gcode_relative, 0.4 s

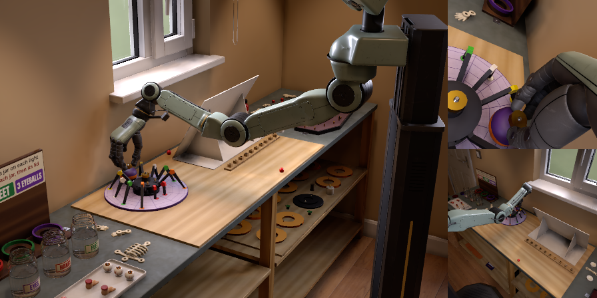R 806 -164 95, 0 -1 -100, 75 67 0, 21, tips 20 35 148, 31 76 150, 8 75 150, -13 48 79. Base. Camera 281 1857 979, 9 -92 -37, -100 -10 1

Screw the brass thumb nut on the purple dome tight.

G91 G1 X-0.4 Y0.6 Z-0.6 A0.1 B0.1 C-25.9 S5.2
M100 (thumb) 0.1 2.9 -0.7
M100 (index) -0.1 -2.5 -0.6
M100 (middle) 0.1 -2.7 -1.5
M100 (ring) 0.0 0.5 -1.1
